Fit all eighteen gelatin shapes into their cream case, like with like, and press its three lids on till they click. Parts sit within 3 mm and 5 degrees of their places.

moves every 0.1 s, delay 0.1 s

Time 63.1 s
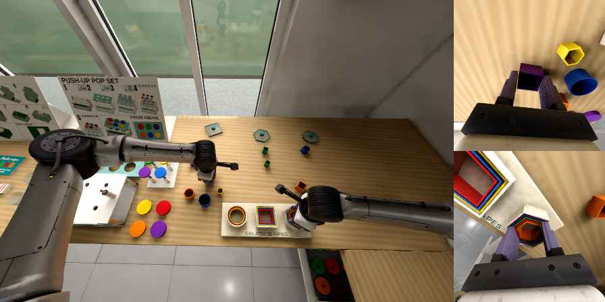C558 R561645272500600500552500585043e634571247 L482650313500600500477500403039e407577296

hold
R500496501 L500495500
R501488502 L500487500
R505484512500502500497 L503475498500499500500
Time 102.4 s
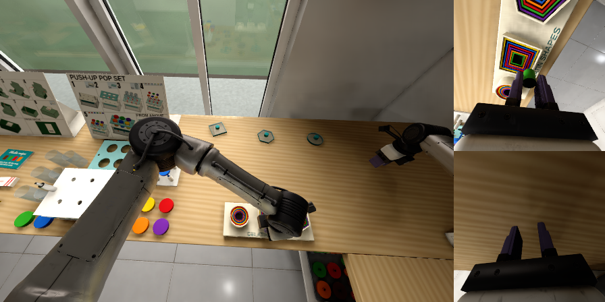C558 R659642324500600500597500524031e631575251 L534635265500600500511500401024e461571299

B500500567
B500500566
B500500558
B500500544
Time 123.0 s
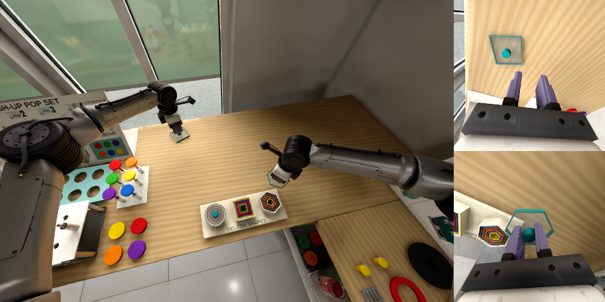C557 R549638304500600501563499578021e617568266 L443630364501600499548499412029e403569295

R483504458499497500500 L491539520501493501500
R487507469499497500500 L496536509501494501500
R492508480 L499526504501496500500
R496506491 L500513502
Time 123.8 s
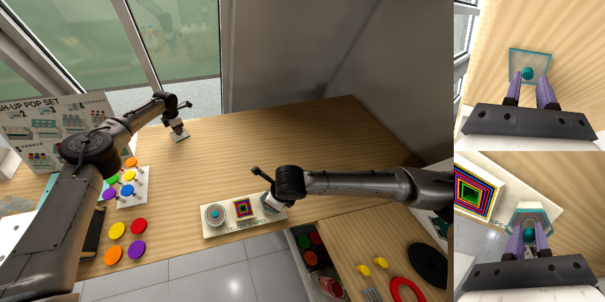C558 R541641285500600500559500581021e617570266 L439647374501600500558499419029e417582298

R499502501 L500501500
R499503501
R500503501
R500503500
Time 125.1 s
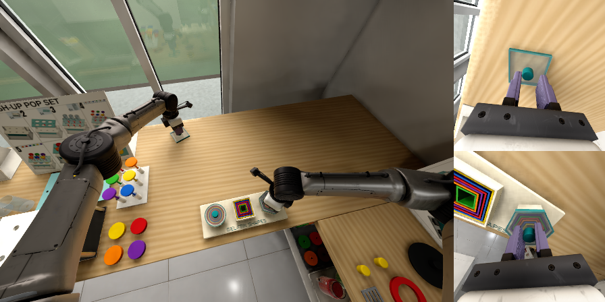C558 R541644285500600500559500581021e616572267 L439648374501600500558500419029e417582298

R500507500500500500496
R500508500500500500509
R500508500
R500508500
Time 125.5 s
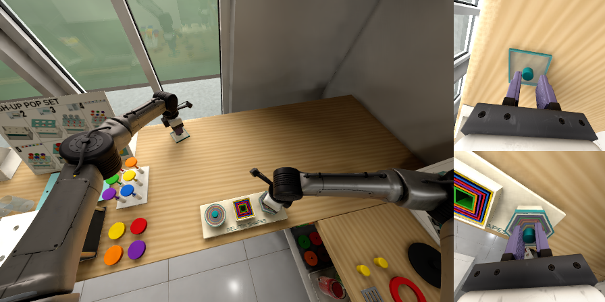C558 R541645285500600500559500581021e616573267 L439648374501600500558500419029e417582298

R500507500
R500504500
R500500500
R500497500
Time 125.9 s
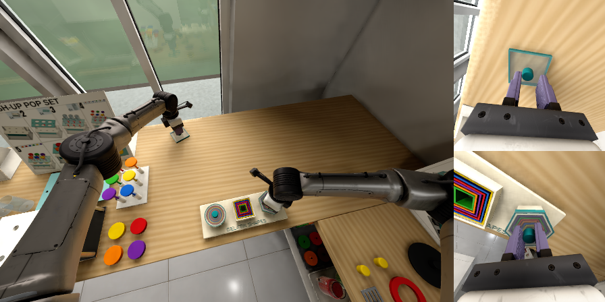C558 R541645285500600500559500581021e616573267 L439648374501600500558500419029e417582298

R500495500 L500499500
R500494500
hold
hold
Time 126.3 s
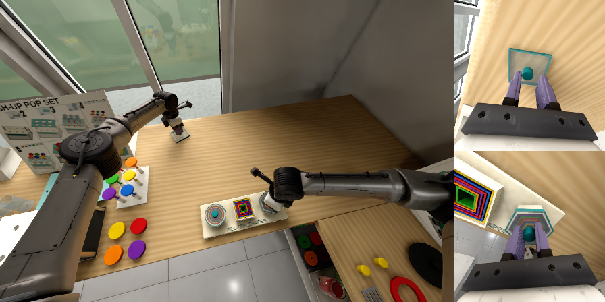C558 R541644285500600500559500581022e616572267 L439647374501600500558500419029e417582298

hold
L500500502
L499501503
L500504502
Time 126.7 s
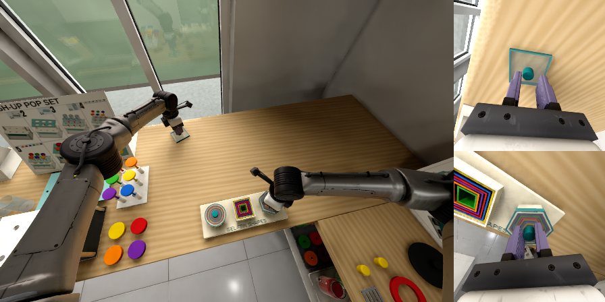C558 R541643285500600500559500581021e616572267 L439647375501600500558500419029e417582298

L500509501
L500513500
L500515500
L500512500
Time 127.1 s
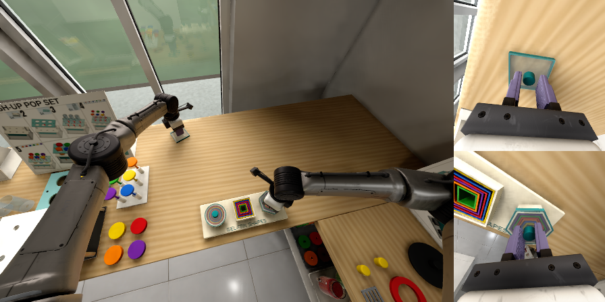C558 R541643285500600500559500581021e616572267 L438652375501600500558499419029e420585298

L500507501
hold
hold
L500500500
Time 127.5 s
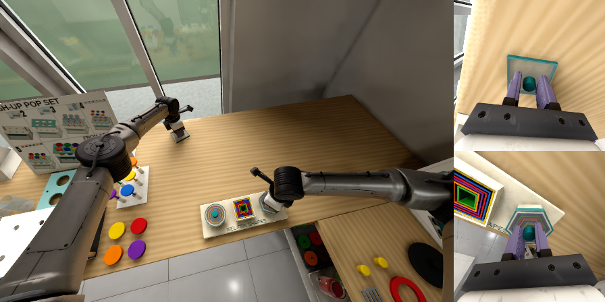C558 R541643285500600500559500581021e616572267 L438654375501600500558500419029e421587298

R500500500500500500510 L500500500500500500497
R500500500500500500508
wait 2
L500500500500500500497
hold
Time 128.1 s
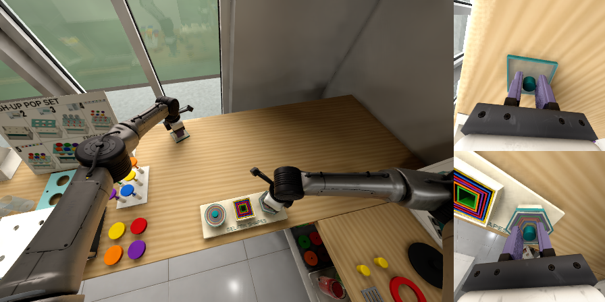C558 R541643285500600500559500581029e616572267 L438654375501600500558499419023e421587298

L500500500500500500497
hold
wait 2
R500495500 L500495500
R500487500 L500487500
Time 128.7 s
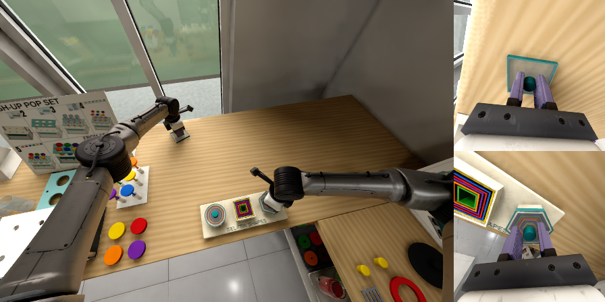C558 R541643285500600500559500581029e616572267 L438654375501600500558499419021e421587298

R509481501 L502475498
R524479501 L505464494500501500500e478473498
R538484500e529486470 L514465483500503500500
R544492499 L525476469500504500500
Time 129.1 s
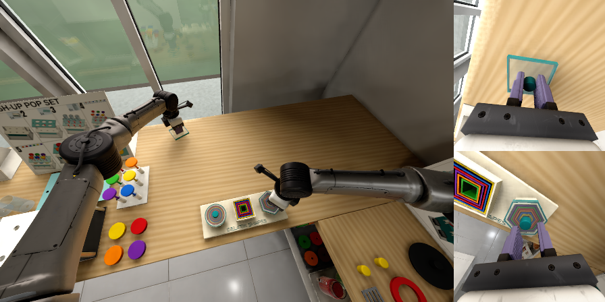C557 R547635285500600500559500581029e624566259 L440642373500600500557500418021e412577297

R540498498 L533488459499505500500
R530500499 L535495455499506500500
R518500500 L536499455499506500500e487488495
R508500501 L536500456500506500500
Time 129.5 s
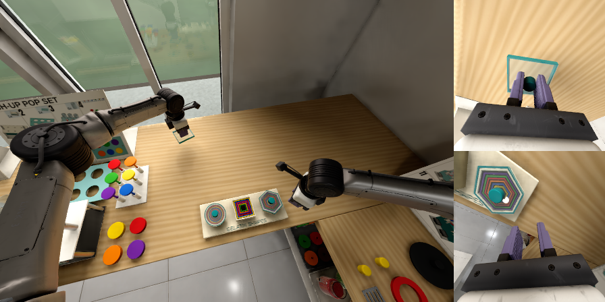C558 R561633285499600500559500581029e631565250 L451637359500600500552500415021e404572295

L536500456500506500500
L536501456499506499500
L537501455499505499500
L537501455499505500500e510496504
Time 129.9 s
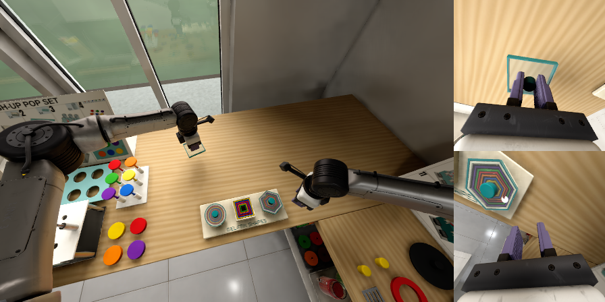C558 R563634285500600500559500581029e633566248 L468637338500600500544500410021e402569294

L537500456499506500500e513494505
L537500456500506500500
L536501456500506500500
L536500456499506500500
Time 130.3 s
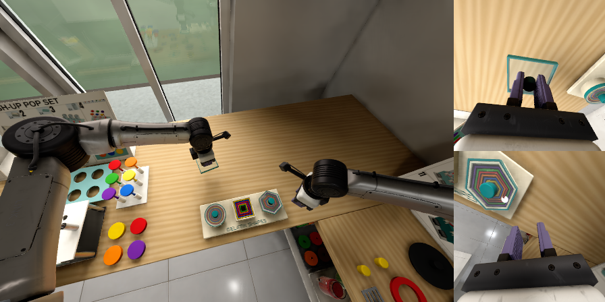C558 R563634285500600500559500581029e632566248 L481638322500600500538500407021e407568296

L536500456499506500500
L536500456500506500500
L536500456500505499500e532499507
L536500455499505499500
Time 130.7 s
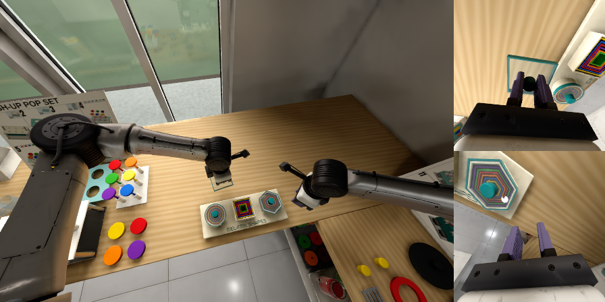C558 R563634285500600500559500581029e632566248 L496638304500600500529500404021e417568299

L534501458499505500500
L532503461500505500500
L526505468500504500500
L517508478500503500500
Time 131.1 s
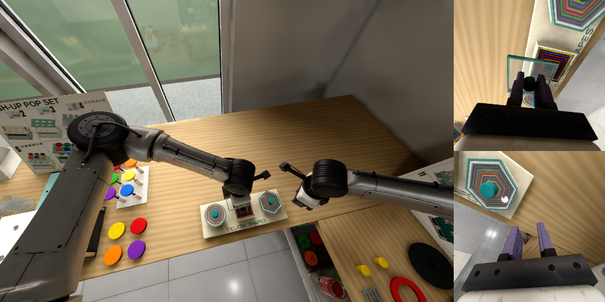C558 R563634285500600500559500581029e632566248 L511639284500600500522500402021e436570301

L509507489
L503504496
hold
L500500500
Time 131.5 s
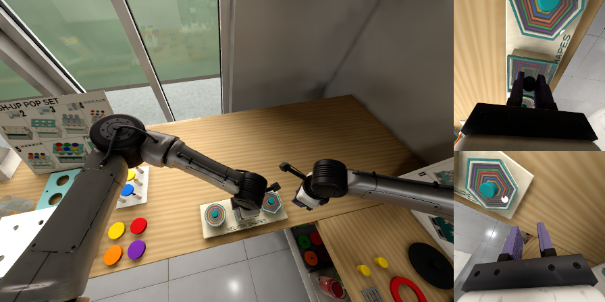C558 R563634285500600500559500581029e632566248 L515641280500600500520500402021e439572301

hold
L500500500499501500500
L501502500
L501503500500501500500
L500503500
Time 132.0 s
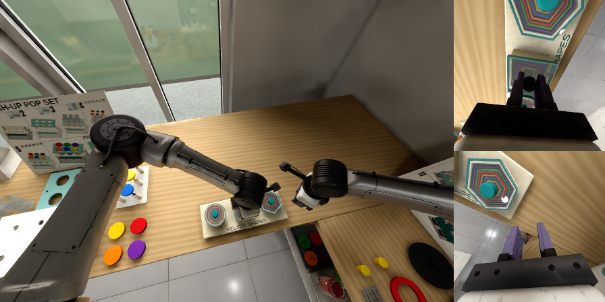C558 R563634285500600500559500581029e632566248 L515641280500600499519499402021e439572301

L500502500
L500502500
L500503500
L500504500
